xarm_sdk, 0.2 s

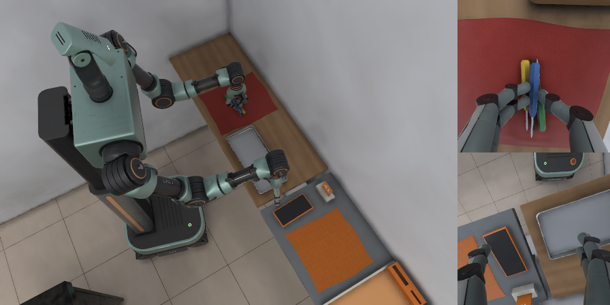R 545 -237 117, 0 0 -100, 0 100 0, 126, tips 0 -75 146, 12 74 147, -12 74 147. L 512 221 32, 1 0 -100, -97 -24 -1, 9, tips 0 13 145, 12 -13 146, -12 -13 146. Base. Camera 301 -688 1493, 7 42 -91, 97 -23 -3
right.set_servo_cartesian([544.6, -236.9, 117.0, -179.9, -0.1, -180.0])
right.set_gripper_position(850)
right.move_thumb(0.0, -74.9, 145.6)
right.move_index(11.5, 73.6, 146.7)
right.move_middle(-11.5, 73.6, 146.7)
left.set_servo_cartesian([512.4, 220.9, 32.1, -179.7, -0.3, -76.1])
left.set_gripper_position(62)
left.move_thumb(0.0, 13.3, 145.4)
left.move_index(11.5, -13.0, 146.5)
left.move_middle(-11.5, -12.9, 146.4)
base.move(0.0, 0.0, 0.0)

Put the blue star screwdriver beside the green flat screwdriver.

left.set_servo_cartesian([513.5, 220.9, 31.9, -180.0, -0.1, -73.1])
left.set_gripper_position(0)
left.move_thumb(0.0, 10.8, 144.4)
left.move_index(11.5, -11.0, 146.0)
left.move_middle(-11.5, -10.9, 145.9)
base.move(0.0, -0.1, 0.0)
